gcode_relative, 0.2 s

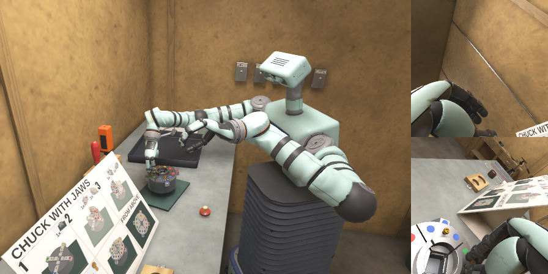R 647 -19 116, -1 1 -100, 38 92 0, 3, tips 12 28 104, 19 42 106, 6 45 105. L 592 321 385, 81 12 -58, -54 -25 -81, 20, tips 13 -23 105, 17 -56 105, 3 -55 105. Base. Camera 720 897 678, -27 -87 -41, -96 27 6

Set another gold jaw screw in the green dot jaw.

T1 G91 G1 X-0.7 Y-0.1 Z-1.4 A0.0 B0.0 C0.0 S0.6
T2 G91 G1 X0.0 Y0.0 Z0.0 A0.0 B0.0 C0.0 S19.9
